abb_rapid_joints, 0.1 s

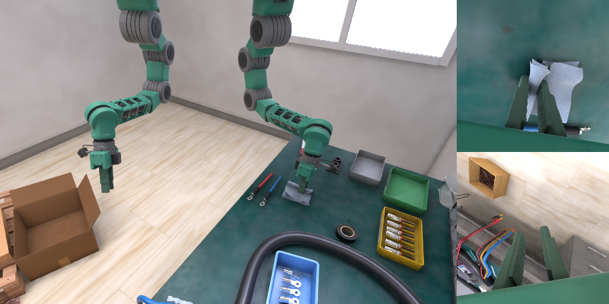R joints 13 -45 54 96 157 97 45, 416 -298 833, 42 3 -91, -91 -5 -42, 24. L joints 26 -38 45 92 147 118 -8, 329 371 769, 11 -6 -99, 83 -54 13, 14. Torso joints 281. Base. Camera 1042 81 1439, -82 1 -57, 0 100 3
T_ROB_R: MoveAbsJ [12.6,-44.8,53.8,95.6,157.3,96.7,45.0], vmax, fine, tool0;
T_ROB_R: g_MoveTo 24.3;
T_ROB_L: MoveAbsJ [26.1,-37.8,45.4,92.5,146.6,117.7,-7.5], vmax, fine, tool0;
T_ROB_L: g_MoveTo 14.1;
Set_torso [280.6];
Set_base [0.0,0.0,0.0];

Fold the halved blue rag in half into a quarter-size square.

T_ROB_R: MoveAbsJ [12.7,-44.7,53.9,95.5,157.3,96.9,44.8], vmax, fine, tool0;
T_ROB_L: MoveAbsJ [26.0,-37.8,45.5,92.3,146.5,118.3,-7.7], vmax, fine, tool0;
T_ROB_L: g_MoveTo 7.1;
Set_base [-0.1,0.0,0.0];
